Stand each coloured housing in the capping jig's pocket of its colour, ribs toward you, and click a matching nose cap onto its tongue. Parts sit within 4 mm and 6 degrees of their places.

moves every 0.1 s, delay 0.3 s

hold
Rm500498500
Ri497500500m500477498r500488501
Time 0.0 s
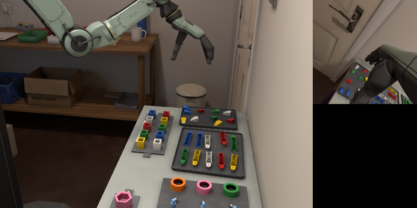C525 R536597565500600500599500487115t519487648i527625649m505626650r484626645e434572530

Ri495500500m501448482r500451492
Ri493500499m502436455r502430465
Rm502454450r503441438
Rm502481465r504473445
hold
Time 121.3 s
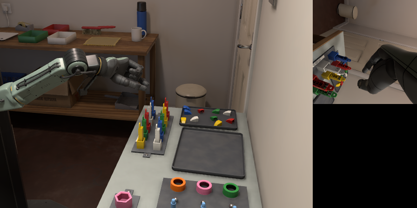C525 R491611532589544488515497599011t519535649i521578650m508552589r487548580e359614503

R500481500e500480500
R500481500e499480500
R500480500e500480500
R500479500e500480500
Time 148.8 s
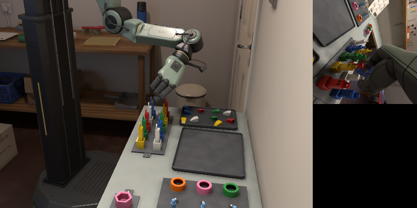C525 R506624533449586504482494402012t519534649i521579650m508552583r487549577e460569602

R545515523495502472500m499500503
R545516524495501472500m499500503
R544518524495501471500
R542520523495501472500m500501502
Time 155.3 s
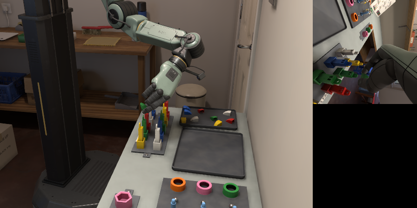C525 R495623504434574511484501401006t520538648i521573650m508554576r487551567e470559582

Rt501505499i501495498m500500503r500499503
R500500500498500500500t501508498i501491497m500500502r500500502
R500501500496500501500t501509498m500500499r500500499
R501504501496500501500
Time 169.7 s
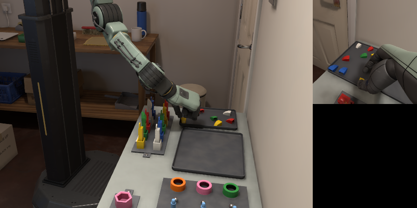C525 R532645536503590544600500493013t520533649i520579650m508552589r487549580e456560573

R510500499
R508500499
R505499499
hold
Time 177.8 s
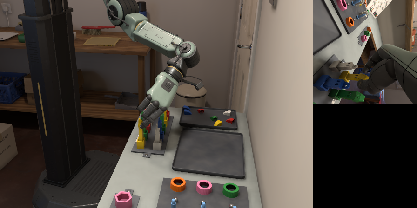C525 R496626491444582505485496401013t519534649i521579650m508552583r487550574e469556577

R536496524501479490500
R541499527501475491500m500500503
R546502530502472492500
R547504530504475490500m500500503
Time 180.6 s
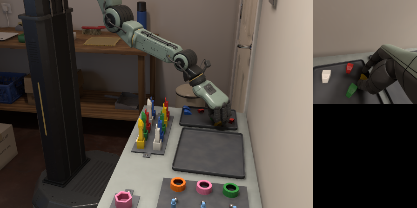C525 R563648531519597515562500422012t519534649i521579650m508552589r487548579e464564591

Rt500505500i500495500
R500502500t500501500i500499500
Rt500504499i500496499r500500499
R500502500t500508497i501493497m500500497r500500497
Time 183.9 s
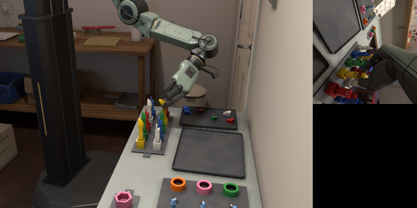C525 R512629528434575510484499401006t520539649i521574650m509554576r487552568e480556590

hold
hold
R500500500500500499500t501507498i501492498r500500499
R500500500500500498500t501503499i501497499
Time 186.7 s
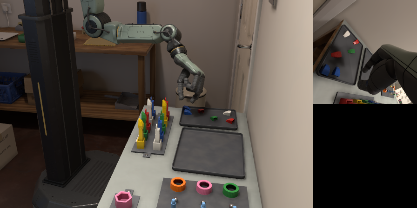C525 R535632547483589458593500463013t519533649i521579650m508552590r487548580e436576614

R514510511506476499500
R515510511506475500500
R516509510506475500500
R513509509505479500500
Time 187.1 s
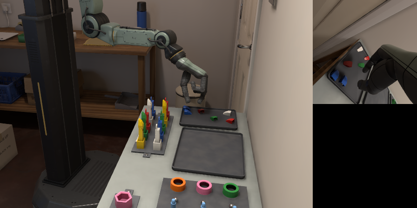C525 R542636553500592461600500500013t519533649i521579650m508552590r487548580e437576612

R509509506504485501500
R505507503503492501500
hold
R500501501
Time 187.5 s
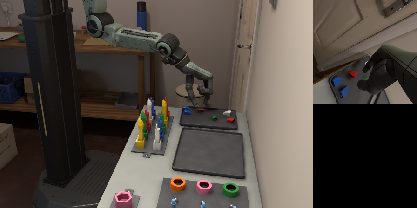C525 R548641557511594469594500534013t519533649i521579650m508552590r487548580e444574606

hold
hold
R500503500500499500500
R500507500
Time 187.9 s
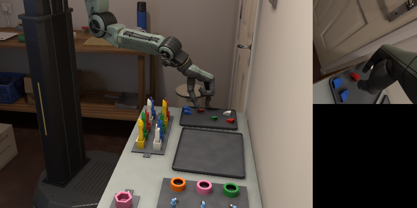C525 R549642558512595471592500538013t519533649i521579650m508552590r487548580e445574606

R500509500
R500510500500499500500
R500510500
R499509500i500499500
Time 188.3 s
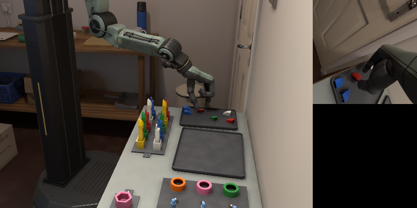C525 R549644558512595471592500539013t519533649i521579650m508552590r487548580e446573605

R499507500t500504500i500495500
Rt500505500i500494500
R500502500i501494500
Rt500504500i501493500
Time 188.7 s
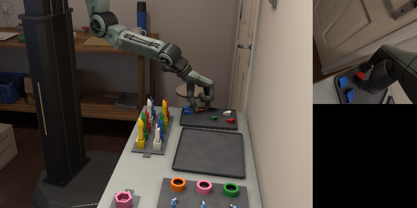C525 R549648558512595471592500540012t519534649i521578650m508552590r487548580e446573605

Rt501501500i501496499
Rt501505499i501493498m500500498r500500498
Rt501509497i501490496m500499496r500500496
Rt501511497i502490497
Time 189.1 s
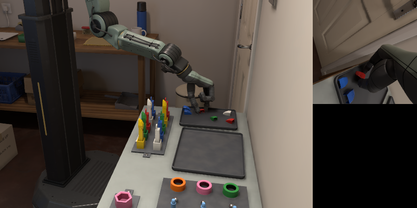C525 R549648558513595471592500540007t519537649i521574651m508552590r487548580e447573604

R498498499500498500500t501511497i502489497m500500496r500500496
R496493496500496500500m500500496r500500497
R493492488500490501500t501509498i501491498m500500496r500500497
R488497479500482501500t501506499i501494499m500500496r500501497
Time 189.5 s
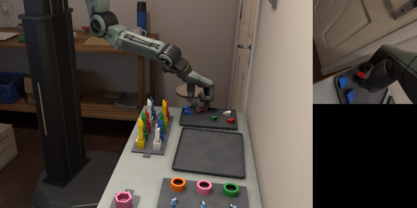C525 R549648558513595472591500541005t519538648i521573650m508552586r487548575e446573604

R489500478500481500500m500500497r500501497
R492501483500486500500t501507498i501493498m500501497r500501498
R495503490500492500500t501508498i501492497r500501498
R498506496t501507498i500493498m500501498r500501498
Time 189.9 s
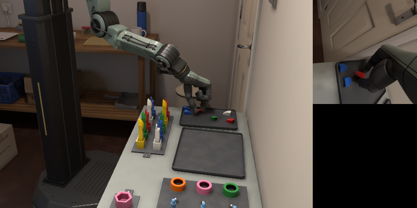C525 R545646551519595475580500560006t519538649i522573651m508552581r487549571e449571598

R499506500500499501500t501505499i500495499m500501500r500501500
Rm500500501r500500501
R500501500t501506498i501494498r500500502
hold
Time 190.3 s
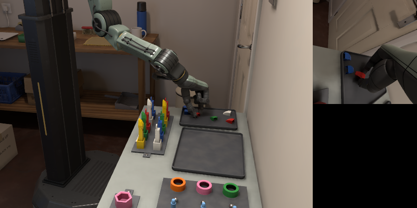C525 R544648548521595476575500566006t519538649i521573651m508553578r487550569e451570594

Rm500500501
R500501500501500501500t500503500i500497500
Rt500500501i500500501m500500499r500500499
R500501500501500501500t500499500i500501500m500500499
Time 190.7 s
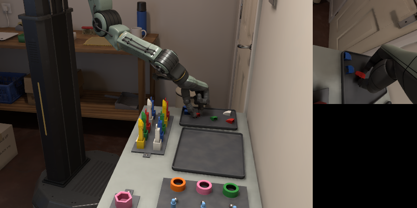C525 R544648548521595476575500566006t519538648i521573650m508553580r487550571e451570594

hold
Rt500499500i500502500
Rt500499500i499503500
R500501500t500495500i499507500m500500501r500500501
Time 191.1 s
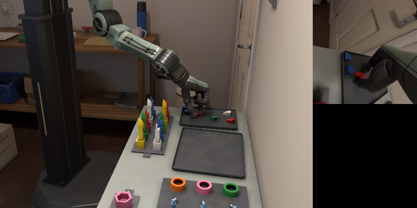C525 R544648548520595478575500566009t519536649i521574651m508553579r487550570e452569593

Rt501496500i499508500m500501504r500499505
R500495500500501500500t500498500i499508500m500501505r500499506
R500486501499502499500t500501500m500501505r500499506
R501482501501509500500t500502500i500499500r500499505
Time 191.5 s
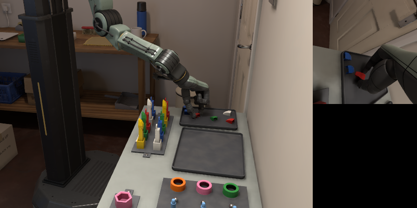C525 R544648548519596478575500566015t519532649i520578650m508553581r487550572e452569593

R501483500504520503500i500497500m500500503
R501487500506526504500
R502491500507528503500i500498500m499500502
R502495500507529502500m499500502
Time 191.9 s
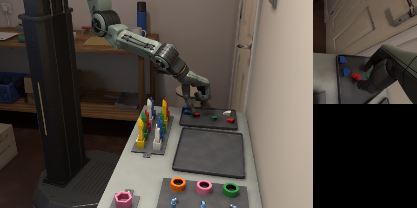C525 R544642548514596477585500553016t519533649i520581650m508554586r487548579e449571597

R501497500507529501500m500499502
R499498500507529501500
R499498500507528500500m500499501
R499498499507528499500
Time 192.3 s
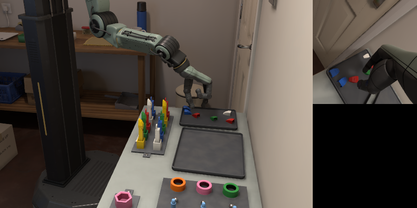C525 R544639548502599485599500511014t519533649i520579650m508553588r487548579e446573602

R499499500507528498500
R499499500507528497500
R498499500506528497500
R498499500506527496500
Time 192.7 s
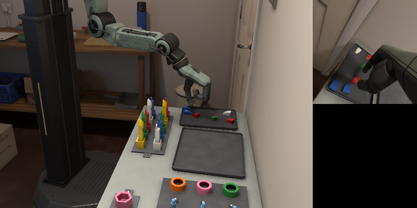C525 R543638549499600497595500468014t519533649i520579650m508552589r487548579e444574606

R498500501505527495500
R497500501505527495500
R497499501504526495500
R497500501504526495500
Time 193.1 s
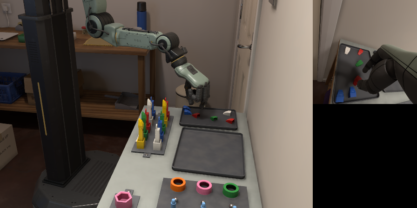C525 R542638549506600505573500432014t519533649i520579650m508552589r487548579e441575609

R497500502503526494500
R497500502502526494500
R497500503502526493500
R498500503502526493500
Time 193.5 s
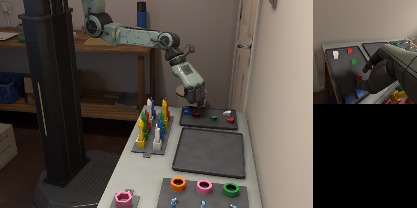C525 R541638550517598507540500408014t519533649i520579650m508552589r487548579e439575611

R498500503501527493500
R498501503499527493500
R498501503499527493500
R498502504499528493500
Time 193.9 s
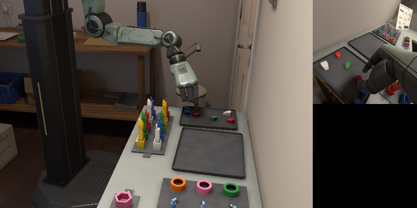C525 R541637551529596500500500400014t519533649i520579650m508552589r487548579e440575613

R499502504498529493500
R499504505497530494500
R500506505496530494500
R500508504496526495500
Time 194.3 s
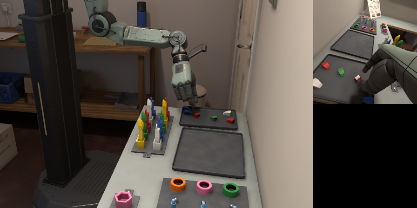C525 R540638551536592483458500409014t519533649i520579650m508552589r487548579e446574613

R500508503497518497500
R500506501498511498500
R500503501
hold
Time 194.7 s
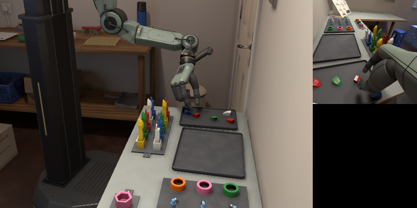C525 R540641552533587464427499431014t519533649i520579650m508552589r487548579e459571613

R500500500
hold
hold
R503504496501498500500
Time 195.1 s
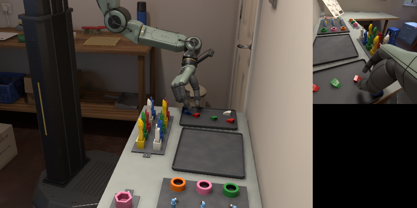C525 R539642552533586462424500434014t519533649i520579650m508552589r487548579e461570612

R506507492501497500500
R507509490500497500500
R507510491500497500500
R504510495500497500500
R502509498t500503500i500497500
